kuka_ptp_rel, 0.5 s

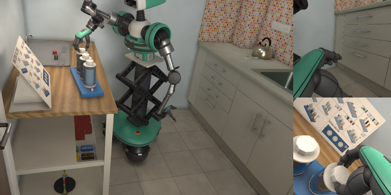R joints 123 20 -99 97 74 -83 86, 544 16 1030, 2 0 -100, 99 -13 2, 35, tips 10 21 124, 24 71 125, 7 73 125, -10 43 56, -22 41 51. L joints -7 32 -40 53 58 -101 -127, -112 350 508, -77 31 -55, 60 63 -48, 96, tips 15 12 123, 21 -106 124, 4 -106 125, -13 -107 122, -28 -104 102. Torso joints 207. Base. Camera 1288 1376 1532, -63 -62 -47, -74 66 12

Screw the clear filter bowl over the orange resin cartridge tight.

R: PTP_REL {A1 -0.43, A2 0.73, A3 0.27, A4 0.40, A5 -0.13, A6 1.24, A7 -1.35}
R: GRIP(38.0)
R: SET_thumb({thumb_x -7.4, thumb_y -23.1, thumb_z 4.9})
R: SET_index({index_x 1.9, index_y 9.8, index_z 2.0})
R: SET_middle({middle_x 1.1, middle_y 11.5, middle_z 3.3})
L: PTP_REL {A1 0.04, A2 -0.02, A3 -0.01, A4 -0.06, A5 0.00, A6 -0.03, A7 -0.03}
